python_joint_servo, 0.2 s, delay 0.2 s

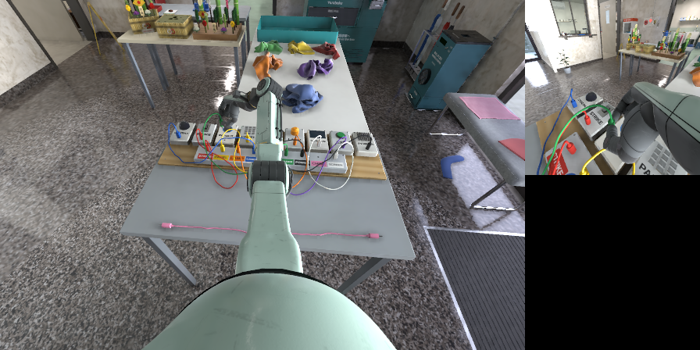R joints -5 59 46 45 -80 -12, 813 253 114, -29 51 -81, 85 52 2, 1, tips 22 41 129, 24 68 132, 8 55 75, -14 52 67. Torso joints 503. Base. Camera 106 8 678, 63 7 -77, 11 -99 0
arm.servo_j([-0.084, 1.021, 0.801, 0.779, -1.398, -0.217])
arm.gripper.move(0.001)
arm.move_thumb(0.022, 0.041, 0.129)
arm.move_index(0.024, 0.068, 0.132)
arm.move_middle(0.008, 0.055, 0.075)
arm.move_ring(-0.014, 0.052, 0.067)
torso.move(0.503)
base.move(0.000, 0.000, 0.000)

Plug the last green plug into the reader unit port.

arm.servo_j([-0.093, 1.148, 0.482, 0.809, -1.255, -0.352])
arm.gripper.move(0.000)
arm.move_thumb(0.024, 0.056, 0.122)
arm.move_index(0.027, 0.053, 0.123)
arm.move_middle(0.008, 0.054, 0.076)
arm.move_ring(-0.014, 0.052, 0.068)
